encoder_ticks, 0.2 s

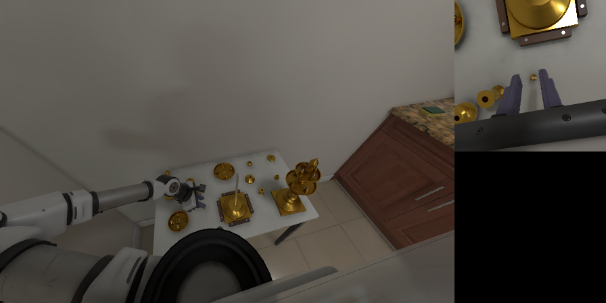R joints -73 105 128 130 79 32 49, 556 20 75, 2 -43 -90, -100 -4 -1, 27. Torso joints 671. Base. Head -14 48. Camera 246 -19 741, 65 -16 -74, -25 -97 0
1218,3246,3499,3532,2951,2409,2605,27,671,0,0,2048,1886,2594

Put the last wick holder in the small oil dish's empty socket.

1226,3237,3513,3524,2964,2403,2600,27,671,0,0,2048,1885,2595
